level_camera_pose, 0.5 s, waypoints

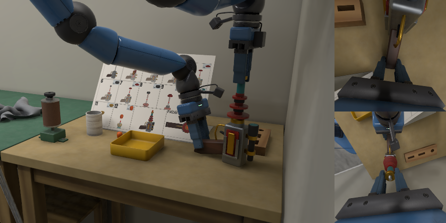R 191 121 761, 0 100 0, 51 0 86, 27. L 109 324 827, 26 94 -22, -63 0 -77, 28. Base. Camera 356, 1 27 96, 100 -2 0
R548530440500600500551500586027 L527581457526594478437500423028 B500500500

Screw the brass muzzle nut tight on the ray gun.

R548530440500600500600500500000 L527581457526594478437499422000 B501500500
